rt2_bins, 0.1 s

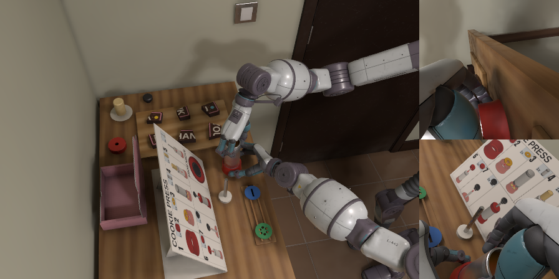R 802 -181 996, -2 1 -100, 76 64 -1, 43, tips 22 22 153, 30 81 154, 5 89 155. L 797 -185 888, 84 -22 -50, 26 97 1, 63, tips 18 -16 153, 30 -98 155, 5 -100 155. Base. Camera 1018 530 2022, -11 -59 -80, -98 18 0

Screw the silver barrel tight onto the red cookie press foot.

0 129 127 128 129 129 87 194 128 128 128 128 128 128 128 128 128 128 128 128 128 128 128 152 128 128 128 128 128 128 128 129 128 128 128 128
